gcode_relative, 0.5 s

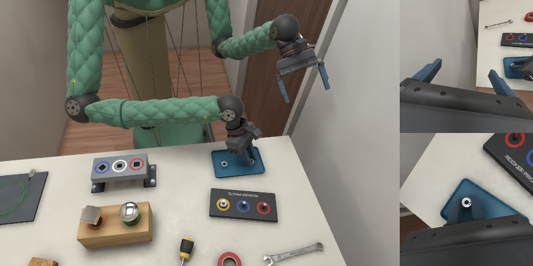R 755 -261 20, 50 5 -87, 10 -99 0, 21. L 793 -71 219, 73 -31 -61, -63 -65 -42, 110. Camera 968 -752 751, -44 48 -76, 74 67 0

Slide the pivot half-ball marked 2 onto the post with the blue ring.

T1 G91 G1 X0.4 Y-1.1 Z20.5 A0.0 B0.0 C0.0 S0.0
